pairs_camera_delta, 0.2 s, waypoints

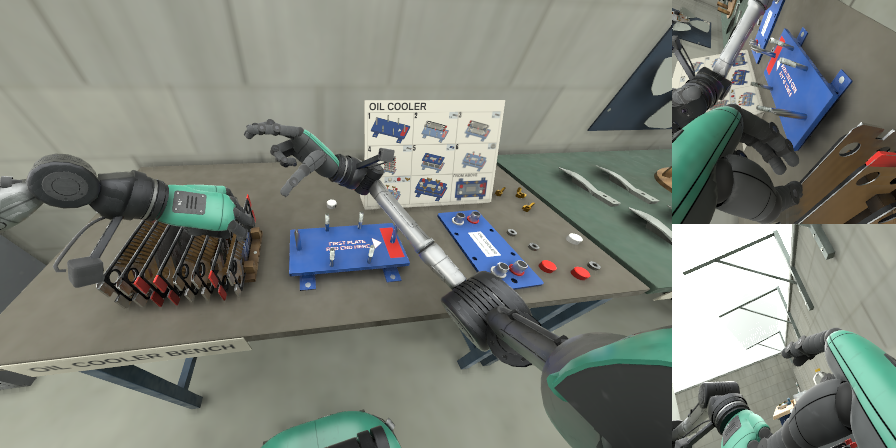R -114 -109 388, -73 46 -51, -48 -87 -10, 96, tips 15 -10 123, 24 104 125, 6 104 125, -10 40 66, -22 39 60. L -201 19 436, -3 32 95, -99 9 -6, 13, tips 15 -33 124, 24 -61 125, 6 -61 125, -10 -40 66, -21 -39 60. Base. Head -14 37. Camera 1296, 3 -72 -70

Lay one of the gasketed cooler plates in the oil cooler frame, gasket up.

R: position x=+0 y=+0 z=+0 rotation rx=+0.3 ry=+0.8 rz=-0.2 thumb thumb_x=+0 thumb_y=+0 thumb_z=+0 index index_x=+0 index_y=+1 index_z=+0 middle middle_x=+0 middle_y=+0 middle_z=+0 ring ring_x=+0 ring_y=-1 ring_z=+0 little little_x=+1 little_y=+0 little_z=+0 | L: position x=-1 y=+2 z=+3 grip=-1 thumb thumb_x=+0 thumb_y=+0 thumb_z=+0 index index_x=+0 index_y=+0 index_z=+0 middle middle_x=+0 middle_y=+1 middle_z=-1 ring ring_x=+0 ring_y=+0 ring_z=+0 little little_x=+0 little_y=+0 little_z=+0 | base forward=+0 left=+1 turn_left=+0.0 | head pan=+0.3 tilt=-0.2
